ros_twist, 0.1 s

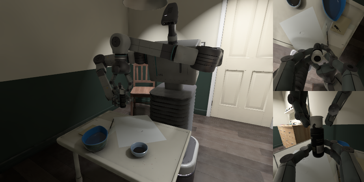R 567 -130 124, 76 65 0, 65 -76 0, 25, tips 0 -23 145, 12 19 146, -12 19 146. L 574 -127 193, 0 0 -100, 31 -95 0, 32, tips 0 25 145, 12 -23 146, -12 -25 147. Camera 1128 276 380, -84 -48 -27, -49 87 -1

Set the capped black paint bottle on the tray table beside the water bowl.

right_twist: {linear: {x: 0.000, y: 0.000, z: 0.000}, angular: {x: 0.00, y: 0.00, z: 0.00}}
right_gripper: {position: 0.011}
right_thumb: {thumb_x: 0.000, thumb_y: 0.000, thumb_z: 0.000}
right_index: {index_x: 0.000, index_y: 0.000, index_z: 0.000}
right_middle: {middle_x: 0.000, middle_y: 0.000, middle_z: 0.000}
left_twist: {linear: {x: 0.003, y: 0.003, z: -0.005}, angular: {x: 0.00, y: -0.01, z: 0.45}}
left_gripper: {position: 0.034}
left_thumb: {thumb_x: 0.000, thumb_y: 0.000, thumb_z: 0.000}
left_index: {index_x: 0.000, index_y: 0.000, index_z: 0.000}
left_middle: {middle_x: 0.000, middle_y: 0.000, middle_z: 0.000}
